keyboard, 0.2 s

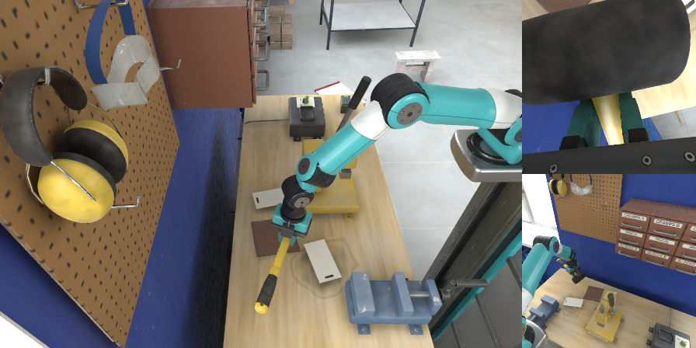R 45 869 581, -11 99 -4, 94 9 -34, 23. Camera 1090, -3 72 69, 100 4 0

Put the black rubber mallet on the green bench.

> a3 f46 s10 i2 q7 l1 x23
